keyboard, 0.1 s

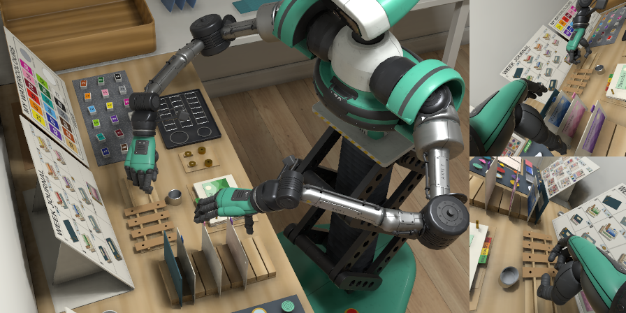R -203 1479 1395, 8 99 -10, -14 -8 -99, 13, tips 17 27 106, 18 67 108, 6 43 74, -10 41 66, -21 39 60. L -10 1347 1167, -21 98 8, 93 22 -29, 96, tips 15 12 123, 21 -106 124, 4 -106 125, -13 -107 122, -28 -104 102. Base. Camera 1553, 1 70 71, 100 -1 0

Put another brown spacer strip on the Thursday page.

R> a4 f5 s5 i1 q8 j2
